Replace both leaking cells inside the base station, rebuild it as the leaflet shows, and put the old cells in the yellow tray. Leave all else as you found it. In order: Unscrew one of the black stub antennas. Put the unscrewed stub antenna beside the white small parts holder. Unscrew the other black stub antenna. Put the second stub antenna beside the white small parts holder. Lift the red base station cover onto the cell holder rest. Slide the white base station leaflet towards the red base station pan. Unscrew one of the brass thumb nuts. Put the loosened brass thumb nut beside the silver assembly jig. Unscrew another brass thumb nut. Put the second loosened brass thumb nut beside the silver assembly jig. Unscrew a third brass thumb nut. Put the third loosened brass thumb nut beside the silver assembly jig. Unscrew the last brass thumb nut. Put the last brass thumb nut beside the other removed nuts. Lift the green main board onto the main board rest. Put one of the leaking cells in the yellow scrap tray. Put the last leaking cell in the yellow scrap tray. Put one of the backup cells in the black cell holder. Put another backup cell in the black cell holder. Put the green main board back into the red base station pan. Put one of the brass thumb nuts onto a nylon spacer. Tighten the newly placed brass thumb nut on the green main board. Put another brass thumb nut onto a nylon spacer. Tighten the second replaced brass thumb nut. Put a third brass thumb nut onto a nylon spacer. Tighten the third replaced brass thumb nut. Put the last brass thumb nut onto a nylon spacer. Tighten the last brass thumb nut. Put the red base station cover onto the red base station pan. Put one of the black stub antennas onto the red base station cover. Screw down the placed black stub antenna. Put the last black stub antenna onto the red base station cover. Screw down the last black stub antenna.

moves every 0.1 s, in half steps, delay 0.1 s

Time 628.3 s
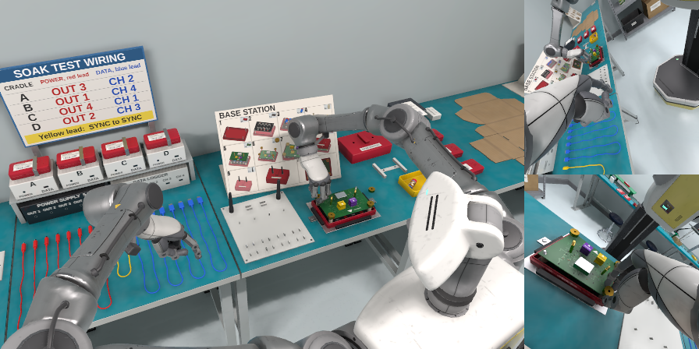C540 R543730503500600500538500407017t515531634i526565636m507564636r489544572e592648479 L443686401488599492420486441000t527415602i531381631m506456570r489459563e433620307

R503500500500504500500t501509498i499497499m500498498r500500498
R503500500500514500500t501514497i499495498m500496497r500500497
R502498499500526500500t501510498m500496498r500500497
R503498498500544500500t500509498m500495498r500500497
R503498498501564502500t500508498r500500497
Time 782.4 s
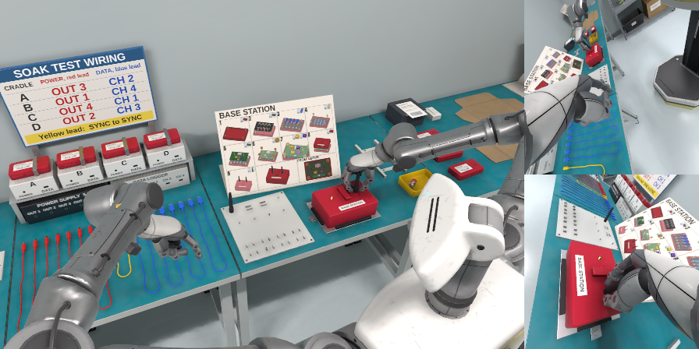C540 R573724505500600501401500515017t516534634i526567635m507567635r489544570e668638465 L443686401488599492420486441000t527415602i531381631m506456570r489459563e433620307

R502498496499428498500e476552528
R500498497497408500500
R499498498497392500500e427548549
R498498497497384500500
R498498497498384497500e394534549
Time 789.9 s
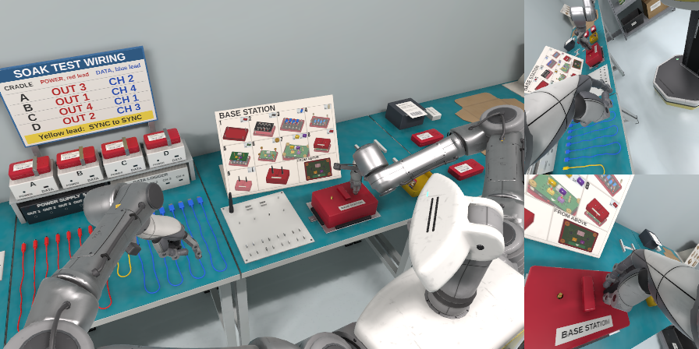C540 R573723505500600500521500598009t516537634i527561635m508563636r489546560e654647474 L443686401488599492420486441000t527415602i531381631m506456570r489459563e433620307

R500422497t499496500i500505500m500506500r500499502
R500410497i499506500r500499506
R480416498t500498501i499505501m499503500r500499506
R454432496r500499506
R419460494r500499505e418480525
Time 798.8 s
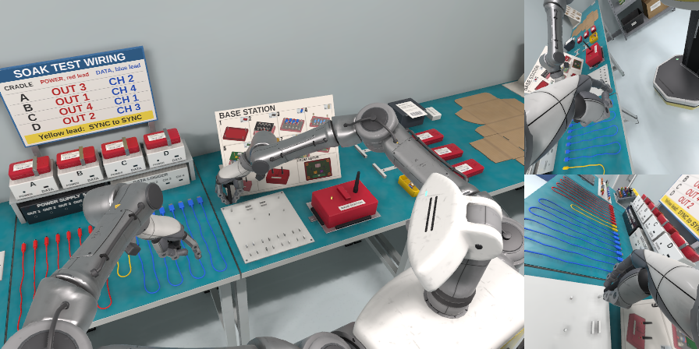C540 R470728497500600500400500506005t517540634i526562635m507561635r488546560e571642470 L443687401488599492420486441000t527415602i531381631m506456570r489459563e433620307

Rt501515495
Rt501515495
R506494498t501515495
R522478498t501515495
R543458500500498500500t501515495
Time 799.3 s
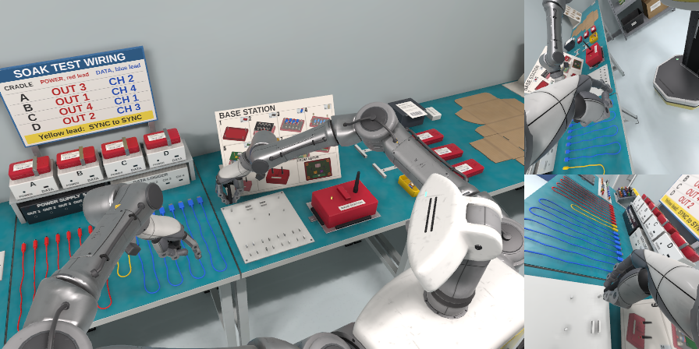C540 R472727497500600500400500506005t517540634i526562635m507561635r488546560e573640470 L443687401488599492420486441000t527415602i531381631m506456570r489459563e433620307

R568440500500488500500t501515495
R589436497500472500500t501515495e593484535
R597454498500444500500t501515495e598536545
R598478500499418498500t501515495e579578543
R598494502496404498500t501515495e546588530
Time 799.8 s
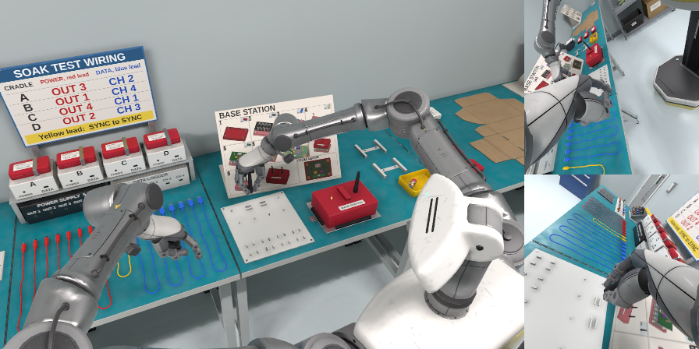C540 R493716497500600502405500470005t517540634i526562635m507561635r488546560e595640478 L443686401488599492420486441000t527415602i531381631m506456570r489459563e433620307

R597496501496400498500t501515495e513574517
R594496498496398498500t501515495e494556505
R595498495496400498500t501515495e480540500
R593498496498400497500t501515495e475530497
R596498499498400497500t501515495e475522497
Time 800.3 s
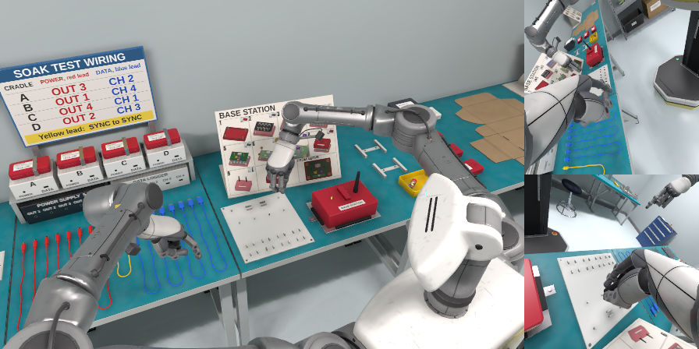C540 R514715497499600501455500411005t517540634i526562635m507561635r488546560e598651481 L443686401488599492420486441000t527415602i531381631m506456570r489459563e433620307

R596498499499400496500t500515495e479510499
R594498498499400496500t500515495e492504499
R593496499499400496500t500515495e503498500
R593498499499402496500t500515495e509466498
R590498499499404496500t500515495e515438493
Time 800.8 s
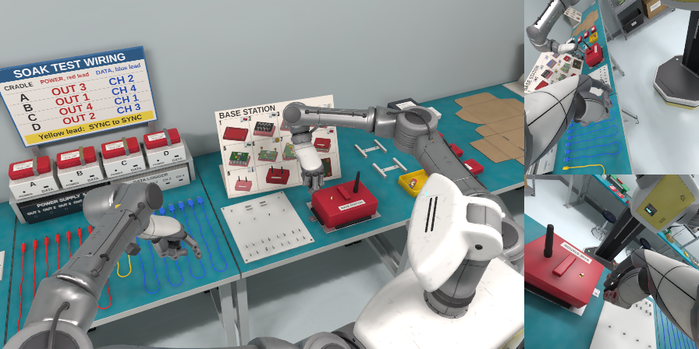C540 R540715497499600500549501413005t517540634i526562635m507561635r488546560e601649481 L443686401488599492420486441000t527415602i531381631m506456570r489459563e433620307

R583498499499414496500t500515495e524446494
R559506497500440497500t500515495e520478500
R534516499500466497500t500515495e508498501
R516516501t500515495e498508501
R504506499499496498500t500515495i498492498
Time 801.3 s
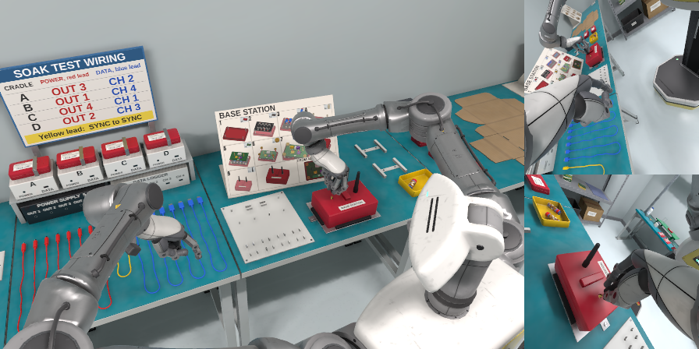C540 R553717497500600500583500444005t517540634i526562635m507561635r488546560e606642481 L443686401488599492420486441000t527415602i531381631m506456570r489459563e433620307

Rt500515495
Rt500515494
Rt500515495
Rt500515495i498491497
Rt500515495
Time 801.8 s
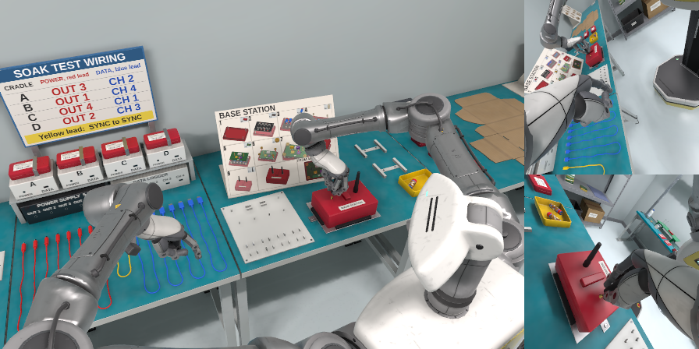C540 R553718497501600500583500445005t517540634i526562636m507561635r488546560e606642481 L443686401488599492420486441000t527415602i531381631m506456570r489459563e433620307

Rt500515495
Rt500516495i498492497
Rt500516495e504526505
Rt500515495e507548509
Rt500515495e512556509
Rt500515495e506542505
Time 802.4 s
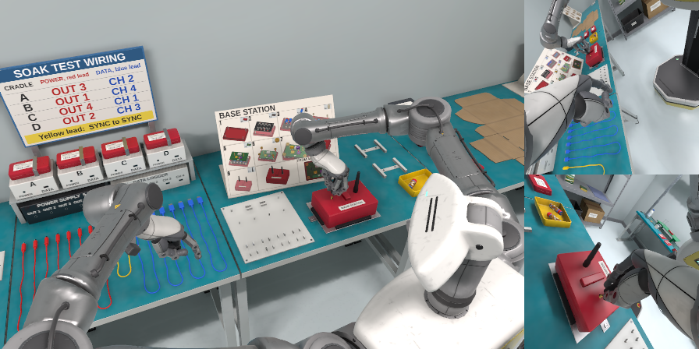C540 R552717497501600500583499445005t517540635i526562635m507561635r488546560e608649482 L443686401488599492420486441000t527415602i531381631m506456570r489459563e433620307

Rt500515495
Rt500515495
Rt500515495
Rt500515495
Rt500515495
Rt500515495
Rt500515495
Rt500515495
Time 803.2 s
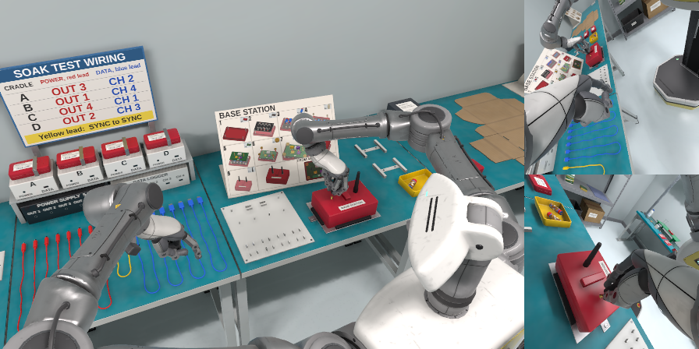C540 R553718497500600500583500445005t517540635i526562635m507561635r488546560e609652482 L443686401488599492420486441000t527415602i531381631m506456570r489459563e433620307

Rt500515495
Rt500515495
Rt500515495
R502508499t500515495
R500518500t500515495e487506500
R500520500t500515495e484502499
R500514500t500515495e484498499
R502512499t500515495e489496499
R502510499t500515495e490492497
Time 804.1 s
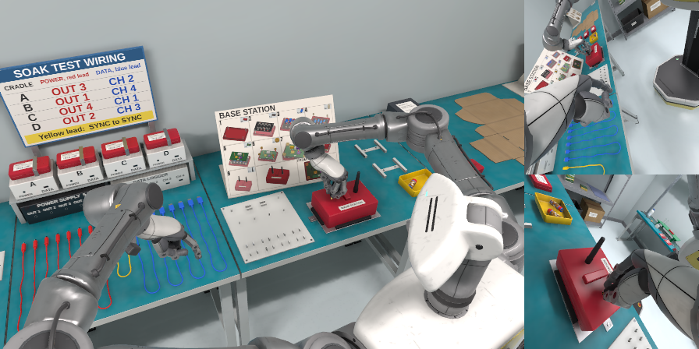C540 R552721497501600500583499445005t517540635i526562635m507561635r488546560e608652482 L443686401488599492420486441000t527415602i531381631m506456570r489459563e433620307

R502508499t500515495e486492498
R502506499t500515495e489496499
R503504500t500515495i498491497e492498499
Rt500515495
Rt500515495
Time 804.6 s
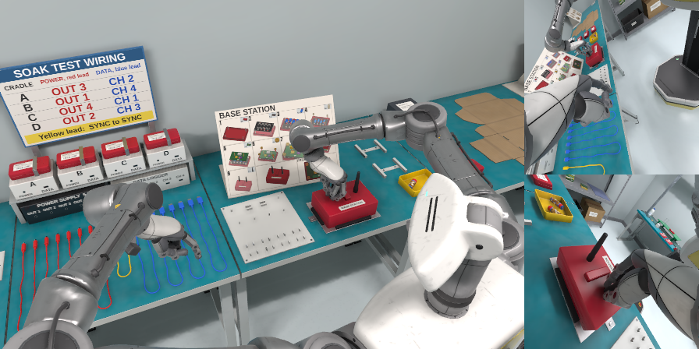C540 R552724497501600500583499445005t517540635i526562635m507561635r488546560e606649482 L443686401488599492420486441000t527415602i531381631m506456570r489459563e433620307

Rt499515494
Rt499515494
R503502498500510500500t499515494e493494498
R503502498500522500500t499515495e489482496
R502500499500544500500t499516495m500494498
R502500499501564502500t499516495
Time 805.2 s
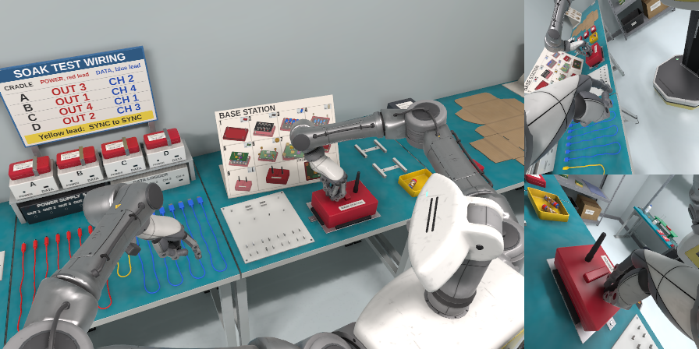C540 R552724497501600500577499436006t517539634i525562635m507561635r488546560e606646481 L443686401488599492420486441000t527415602i531381631m506456570r489459563e433620307

R503502500501586502500t499516495e528504504
R503502500500602503500t499516494
R502502499498612501500t499516494
R502502499498616501500t499516495
R502500499500616503500t499516495e589486494
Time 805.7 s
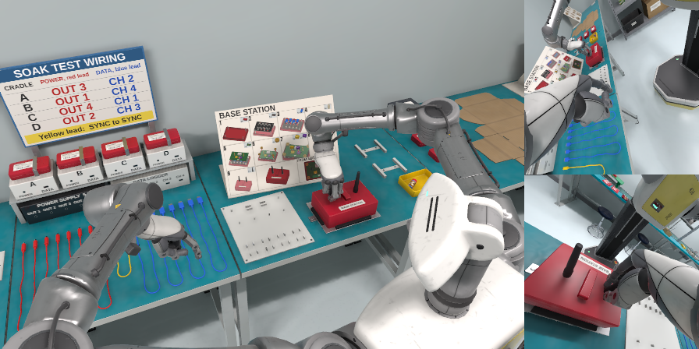C540 R552724497501600500503500400006t517539634i526562635m507561635r488546560e620646482 L443686401488599492420486441000t527415602i531381631m506456570r489459563e433620307

R502500499500616503500t499516495
R502500499500616503500t499516494e594470481
R502502499500616503500t499516494
R502502499500612503500t499516495e568446470
R500502500501606502500t499516495
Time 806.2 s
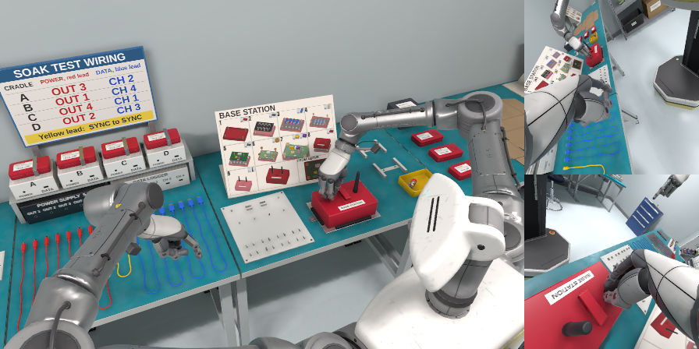C540 R552724497501600500416501446006t517539634i525561635m507560635r488546560e643636476 L443686401488599492420486441000t527415602i531381631m506456570r489459563e433620307

R499500498501582502500t499516495
R499500498501550504500t499516495
R500500500501528504500t499517494i498493497m500495498
R500500500501522502500t500517494
R500502500500522500500t500517494e468462492
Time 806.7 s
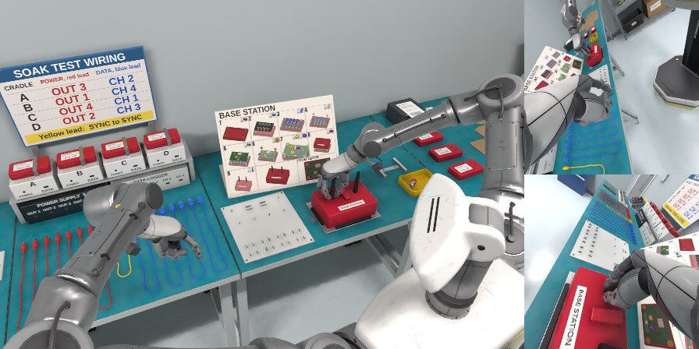C540 R552724497500600500400500497006t517539635i525561635m507560635r488546560e643622471 L443686401488599492420486441000t527415602i531381631m506456570r489459563e433620307

R499500506503524500500t499517494e470464490
R500500503503522500500t499517494e477474493
R498502494498520501500t499517494m499496498
R499504496498520501500t499517494
R502502499500522503500t500518495
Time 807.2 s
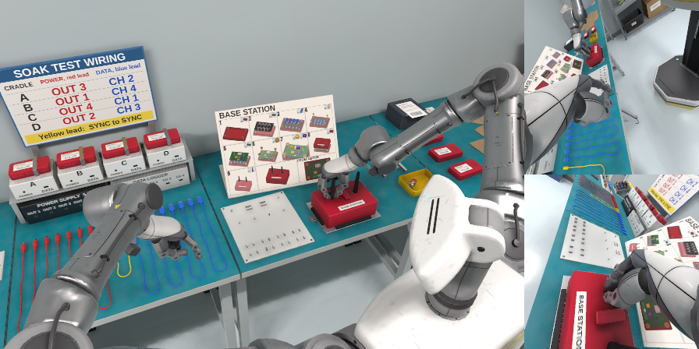C540 R552724497500600499401501517006t516538635i525561635m507560635r488546560e644621470 L443686401488599492420486441000t527415602i531381631m506456570r489459563e433620307

R502500499501534502500t500518494
R502502499500560500500t499517494
R500500500500586500500t499517494e521568514
R500500500501602502500t499517494m500495498
R498500501502610503500t499516495i499492497e454528526
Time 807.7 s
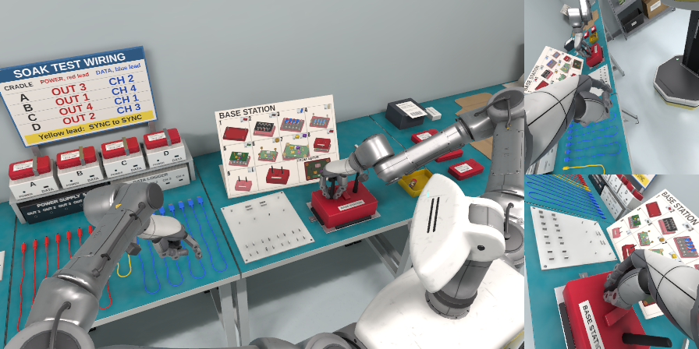C540 R552724497501600499422501562006t517539634i525562635m506560635r488546560e652637473 L443686401488599492420486441000t527415602i531381631m506456570r489459563e433620307

R498500501502614503500t499517494
R498500501503612500500t499517494e402504530
R500500500502596499500t499517494
R500498500502572496500t499517494i498494498m500496498
R501500502500542497500t499517494
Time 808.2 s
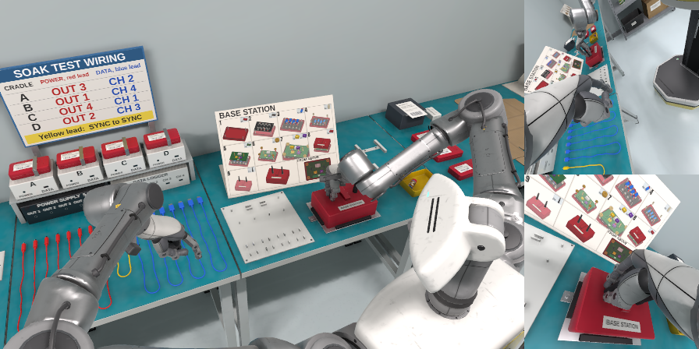C540 R552724497499600500496500600006t517538635i526561635m507560635r488546560e637639478 L443686401488599492420486441000t527415602i531381631m506456570r489459563e433620307

R501500502502516499500t499517494
Rt499517494
Rt499517494
R503500500500500500500t499517494
Rt499517494
Rt499517494i499493497
Rt499517494
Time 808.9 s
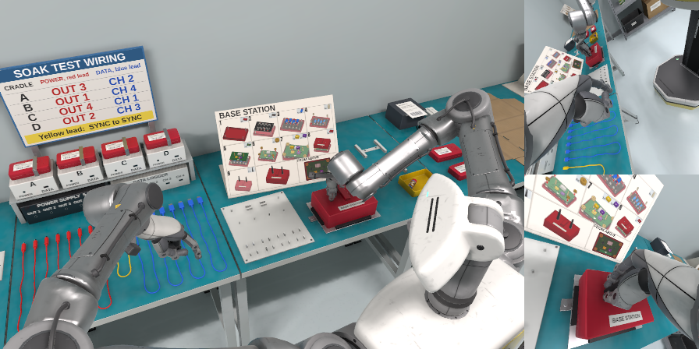C540 R552724497500600500514500599006t517539634i525561635m507560635r488546560e631639479 L443686401488599492420486441000t527415602i531381631m506456570r489459563e433620307

Rt499515495
R501500502t499507498i499497499m500498499
Rt500499500i499500500m500501500
R501500502500494500500i500501500
R501500502500486500500i500501500m500501500
R501500502500456500500t500500499i500502500m500501500
R503498500500418500500t500499499i500503500m500503500e576502484
R504498499501392502500t500497499i500504500m500505500
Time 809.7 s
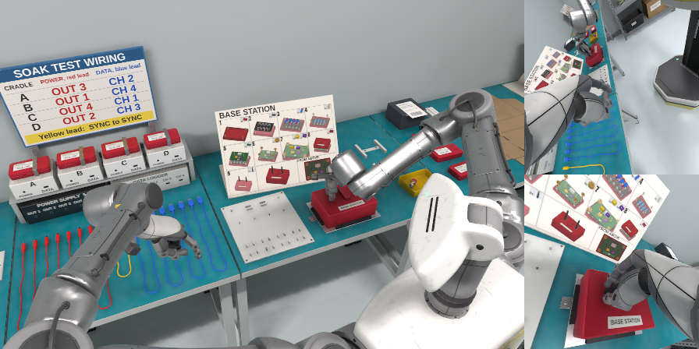C540 R552724497501600500492500600011t516535635i525563635m507562635r488546560e639639478 L443686401488599492420486441000t527415602i531381631m506456570r489459563e433620307

R504498499500384503500i500502500e591496470
R504498499500386503500t500498500m500502500
R502498499498388501500t500500501m500501500r500498504
R502496499500410503500i501501500r500499506e502456486
R501496502499442506500t500502500m500499500r501498510
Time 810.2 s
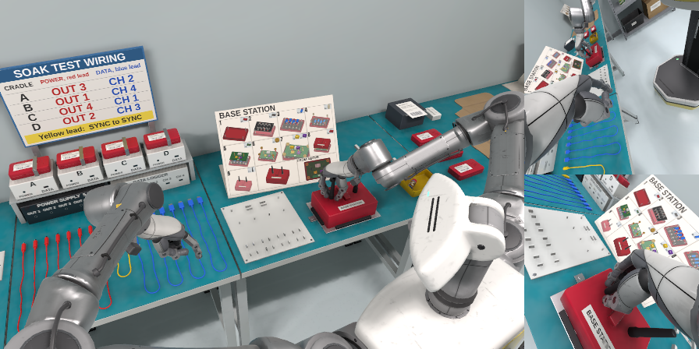C540 R552725497502600500416502555017t516533634i525566635m507567635r488546561e653636472 L443686401488599492420486441000t527415602i531381631m506456570r489459563e433620307

R501496502498462504500t500501500i501501501m500500501r501498507
R502498499498468501500r501499505
R500496500500470500500m500501500e448448498
R501496502502472499500e450456498
R501498502502472499500
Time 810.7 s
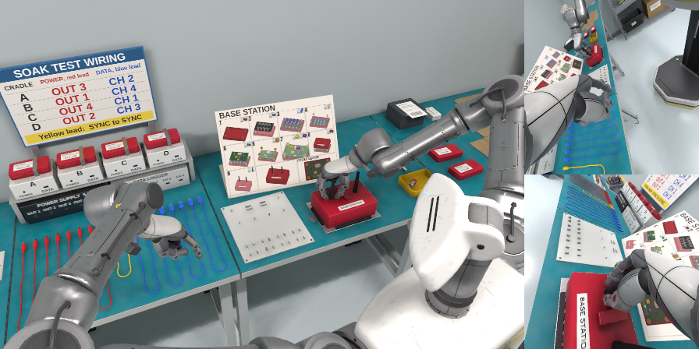C540 R552724497499600500401500515017t516534634i526567636m507567635r490543571e644622470 L443686401488599492420486441000t527415602i531381631m506456570r489459563e433620307

R500500497502466499500
R501500494499450498500
R505500496499434498500
R503496498497424500500e488574527
R500496497497410500500
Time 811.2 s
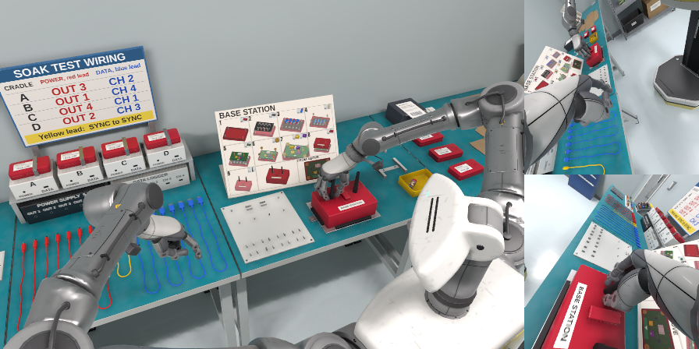C540 R552724497500600501404500472017t516534635i526567636m507567635r490543572e646636475 L443686401488599492420486441000t527415602i531381631m506456570r489459563e433620307

R498498497499394498500e427558534
R500500497499386498500
R500498497499384498500e392542528
R502500499499386498500
R502500499500386497500e395526511
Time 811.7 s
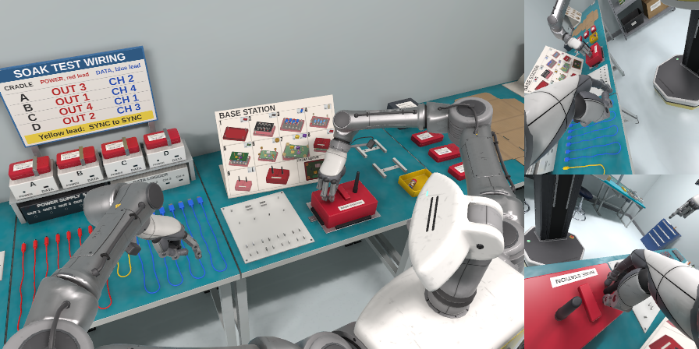C540 R552724497499600500467499405017t516534635i526567636m507567635r490543572e626648482 L443686401488599492420486441000t527415602i531381631m506456570r489459563e433620307

R503500500502384496500e394510504
R502498499502384496500e405498498
R502498499504386495500
R503498500504392495500
R504498499503414498500e465500497
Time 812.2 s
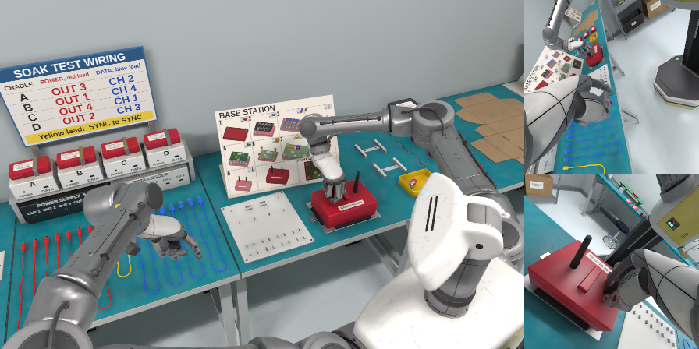C540 R552724497499600499564500423017t516534635i526567636m507567635r490543572e608649482 L443686401488599492420486441000t527415602i531381631m506456570r489459563e433620307

R506496498503444498500e481484495
R507496499503474498500
hold
hold
hold
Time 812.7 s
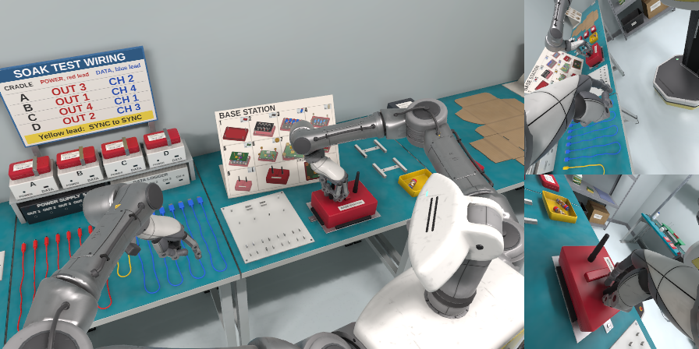C540 R552724497500600500586500449017t516534635i526567636m507567635r490543572e606647481 L443686401488599492420486441000t527415602i531381631m506456570r489459563e433620307

hold
hold
Re500520503
Re506536505
Rt501504500i500496500m500497500e506538505
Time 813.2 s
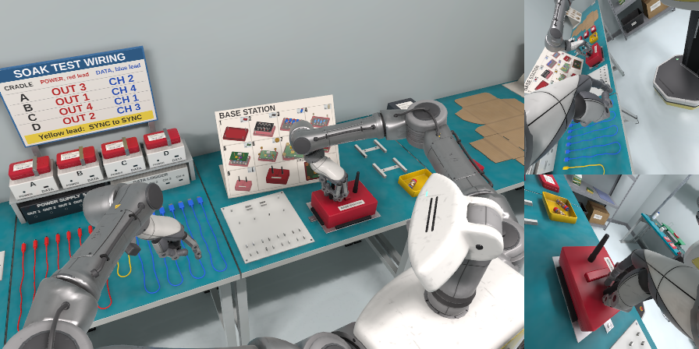C540 R552723497501600500586500449017t516534635i526567636m507567635r490543572e607650482 L443686401488599492420486441000t527415602i531381631m506456570r489459563e433620307

Rt501506500i500494500m500495500
Rt500501500i499494500m500495500
R504498499i499493500m500495500
Ri500493499m500495500
Rt501505499i500498499m500499500
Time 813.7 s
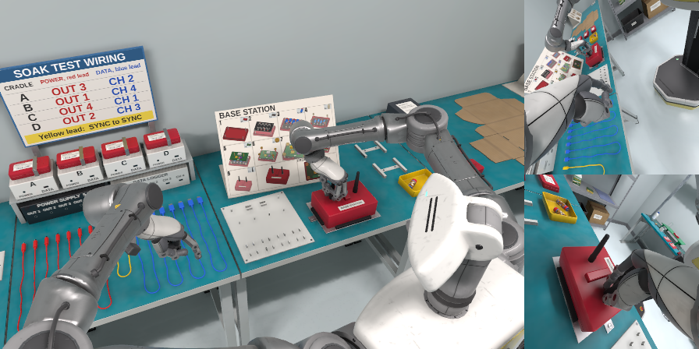C540 R552723497501600500586500449010t516534635i526559636m507561636r490543572e608652482 L443686401488599492420486441000t527415602i531381631m506456570r489459563e433620307

R502500499500502500500t501512497i499497498m500498498r500500498
Rt502518495i498496498m500495497r500500497
R502500499500506500500t502519494i498493497m500493496r500500497
R503498498500516500500t502517494r500500497
R503498498500530500500t502517494i498492497m499492496r500500497
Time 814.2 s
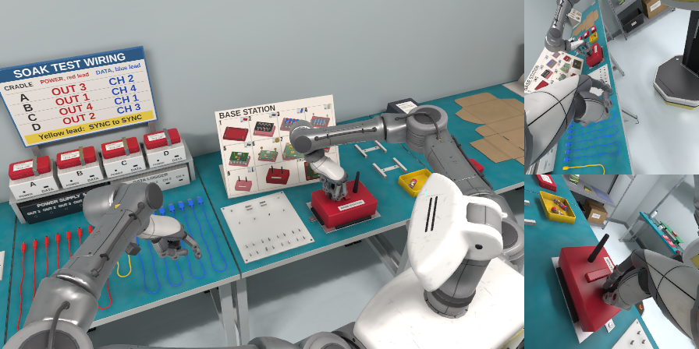C540 R552724497501600500583499444007t516537634i526559635m507562635r490544568e608652482 L443686401488599492420486441000t527415602i531381631m506456570r489459563e433620307

R504498499500550500500t502517494r500500497
R504498499501572502500t502517495r500500497
R503498498501594502500t501517495r499500497e532498503
R502498499500608503500t501517495i499493498r499501497
R503498500500614503500t501517495e568494500
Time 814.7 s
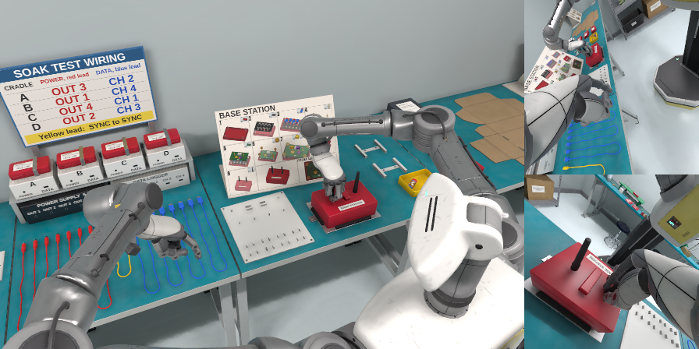C540 R552724497501600501528500404006t516538635i526559635m506562635r489544563e615652483 L443686401488599492420486441000t527415602i531381631m506456570r489459563e433620307

R503498500498616501500t501516494r500501498
R503498500498616501500t501516494m500491496r500501498e593482489
R503498500500616503500t501515494r500501499
R503498500502616503500t501515495r500502499e598468477
R503498500502614503500t501515495
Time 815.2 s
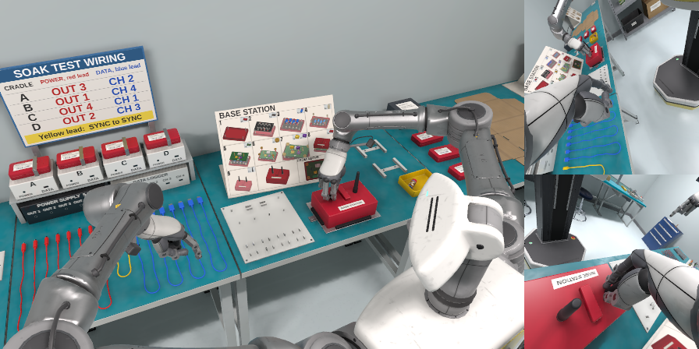C540 R552724497501600500440501420005t517539634i526558636m507562635r489545561e634648481 L443686401488599492420486441000t527415602i531381631m506456570r489459563e433620307

R503498500502606503500t501515495e568450470
R504498502502598503500t501515495i497493497
R504498502501582504500t501514496
R502498503501566504500t500514496i497491497
R502498503501556502500t500514495
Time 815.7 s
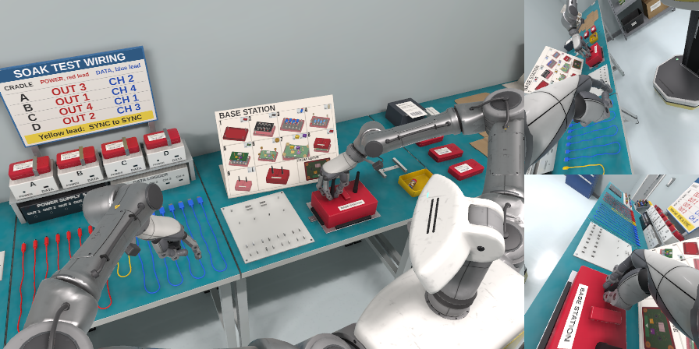C540 R552724497501600499400501499006t517539634i526560636m507563635r489547560e651634472 L443686401488599492420486441000t527415602i531381631m506456570r489459563e433620307

R503498500501554502500t500514495i498491496e524512494
R503500498501564502500t500514495e541564501
R504500499503578500500t501515495e539584505
R504498502504588502500t500514495
R501498502504602502500t500514495
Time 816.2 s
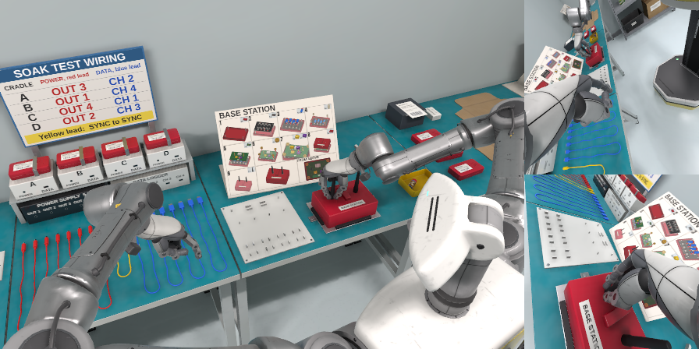C540 R553724497501600499418501558005t517539634i526559635m507562635r489547560e657645472 L443686401488599492420486441000t527415602i531381631m506456570r489459563e433620307

R501498502503610500500t500514495e444532528
R501498502503614500500t500514495
R501498502503610500500t500515495i497493498e405512533
R503496500502590499500t501515495
R504496499500564497500t501516495i498494498
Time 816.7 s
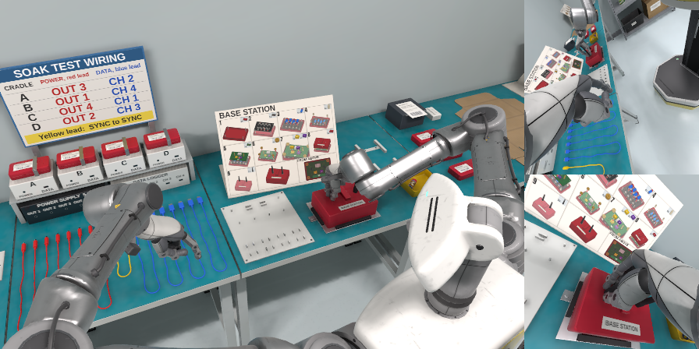C540 R552724497499600500499500600006t516538634i526558636m507562635r489547560e640650480 L443687401488599492420486441000t527415602i531381631m506456570r489459563e433620307

R504496499500534497500t501516495
R504498499502512499500t501516495
Rt501516495
Rt501516495
R503498500500500500500t501516495
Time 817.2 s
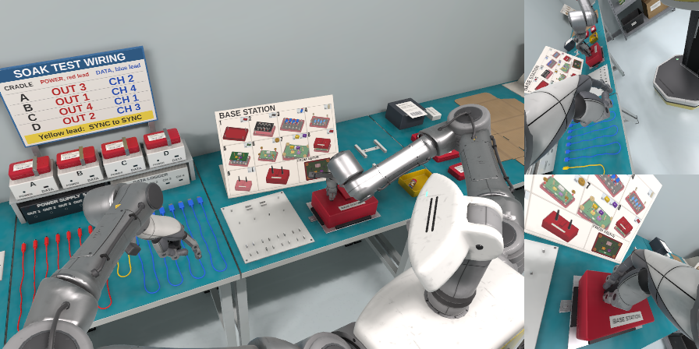C540 R552724497500600501515499599006t516538634i526558635m507562635r489547560e635651481 L443686401488599492420486441000t527415602i531381631m506456570r489459563e433620307

Rt500516495
Rt500516495
Rt500516495
Rt500513496i499495498m499493497
R504498499t500505499i500498500m500497499
R504498499499496498500t500499500i500501500m500501500
R504498499499490498500
R503498498500478500500i499501500m500501500
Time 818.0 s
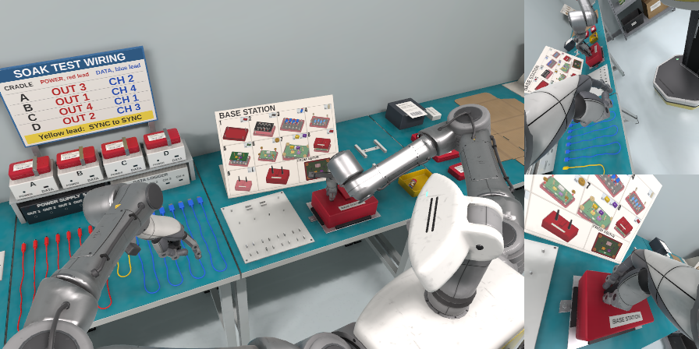C540 R552724497500600501513499599009t516535635i526559636m507563635r489547560e635651481 L443686401488599492420486441000t527415602i531381631m506456570r489459563e433620307

R503498498498446501500t500500499i500501500m500501500
R503498498498410501500t500498500i500502500m500503500
R506498498498388501500t499496500i500506499m500505500r500499503e598486467
R506500498498382501500i500507500m500503500r500499505
R503498498500382503500t500500499r500499506e560470469
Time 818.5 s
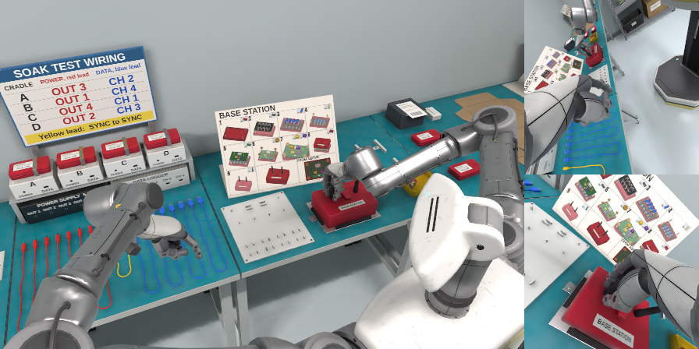C540 R553724497502600500442501582018t515532635i526565635m507567635r489546563e654648475 L443686401488599492420486441000t527415602i531381631m506456570r489459563e433620307

R500498497500384503500t500502500r500499506
R499494498498402504500r500499505e503444488
R500494500499422506500t500501500r500498504
R501494502501434504500
R501496502501436502500e472488509
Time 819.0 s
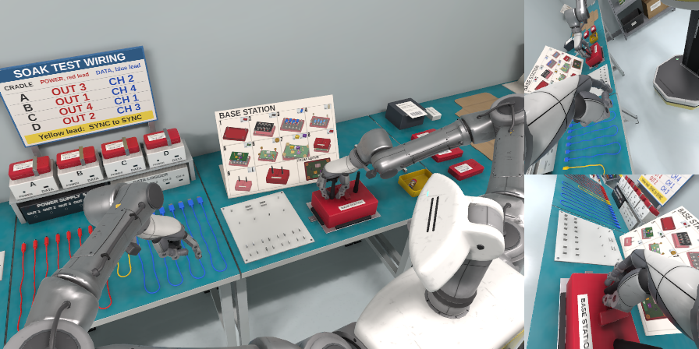C540 R553724497501600500401501514017t516534634i526567636m507567635r489544571e655637472 L443686401488599492420486441000t527415602i531381631m506456570r489459563e433620307

R497496500500432500500r500500501e481534518
R498496497498426501500e478564524
R500496497498418501500
R500496497498404501500
R498496497497390500500
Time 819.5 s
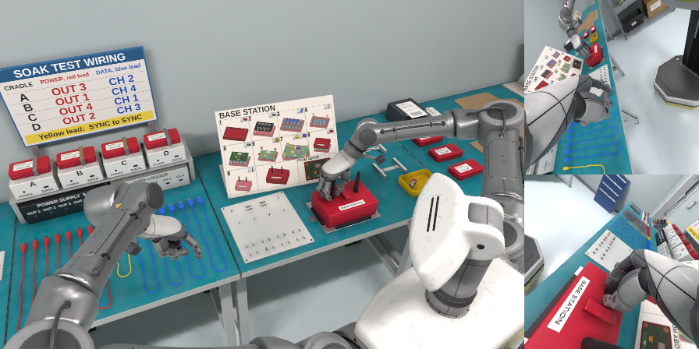C540 R553724497500600501415501447017t516534634i526567636m507567635r489544571e648648477 L443686401488599492420486441000t527415602i531381631m506456570r489459563e433620307

R498498497497386500500e396544532
R499498498499384498500
R499498498500384500500e383518519
R499498498500384500500e387508511
R499498498502384499500
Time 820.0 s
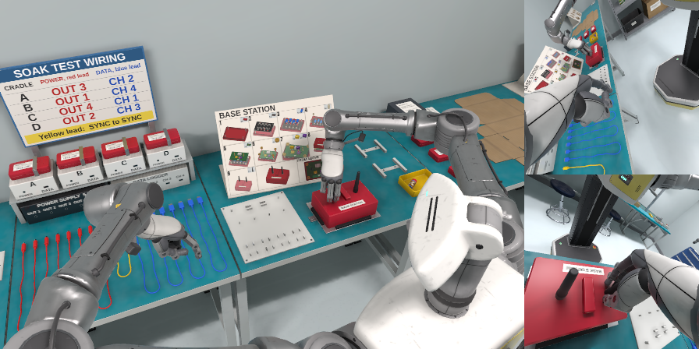C540 R553724497499600499491499400017t516534634i526567636m507567635r489544571e628655482 L443686401488599492420486441000t527415602i531381631m506456570r489459563e433620307

R499498498502384496500e410500499
R497498500503386498500e414460493
R499498498502394499500e431448490
R502498499502420499500
R502500499502450499500
